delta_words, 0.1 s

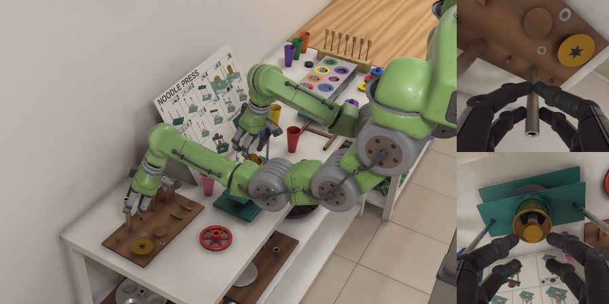R 72 1046 1354, -13 98 13, -69 0 -72, 32, tips 18 -24 147, 18 24 146, -18 24 147, -18 -23 146. L -244 1114 1174, -39 92 1, -3 0 -100, 0, tips 18 8 145, 18 -7 144, -18 -14 147, -18 14 146. Base. Camera 1216, 1 62 79, 100 -1 0

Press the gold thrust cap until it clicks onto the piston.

R right 0 close 8t500506500i500495500m500495500r500505500 L right 0 open 1t500499500i500501500m500510497r500491497 B500500500
